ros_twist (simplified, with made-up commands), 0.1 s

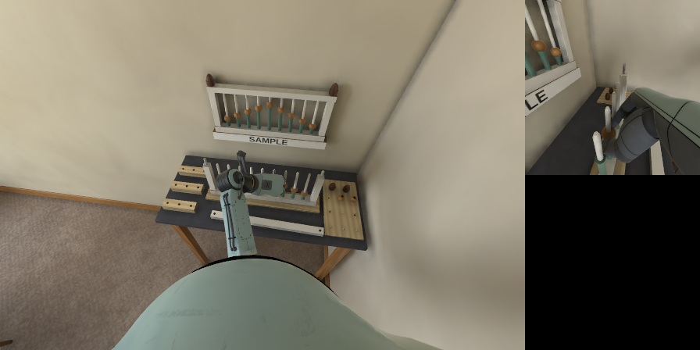R 615 -141 956, 54 -19 -82, -32 -95 0, 13, tips 20 33 149, 20 78 150, 9 53 82, -13 50 72. Base. Head -9 53. Camera 104 -12 1687, 60 -10 -79, -16 -99 0

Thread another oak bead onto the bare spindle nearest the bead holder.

twist: {linear: {x: 0.000, y: 0.000, z: 0.000}, angular: {x: 0.00, y: 0.00, z: 0.00}}
gripper: {position: 0.014}
thumb: {thumb_x: 0.000, thumb_y: 0.000, thumb_z: 0.000}
index: {index_x: 0.000, index_y: 0.000, index_z: 0.000}
middle: {middle_x: 0.000, middle_y: 0.000, middle_z: 0.000}
ring: {ring_x: 0.000, ring_y: 0.000, ring_z: 0.000}
cmd_vel: {linear: {x: 0.000, y: 0.000}, angular: {z: 0.00}}
head: {pan: 0.00, tilt: 0.00}
